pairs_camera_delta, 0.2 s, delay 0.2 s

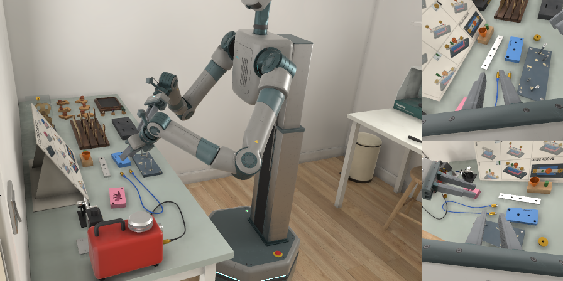R -298 -54 1725, -40 85 -35, -60 5 80, 28. L -335 59 1585, -58 45 68, 62 -29 73, 31. Base. Camera 847, 6 -91 -41

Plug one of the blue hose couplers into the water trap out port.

R: position x=+0 y=+0 z=+0 rotation rx=+0.0 ry=+0.0 rz=-0.1 | L: position x=+1 y=+39 z=+31 rotation rx=+0.5 ry=+3.7 rz=+2.8 | base forward=+0 left=+0 turn_left=+0.0
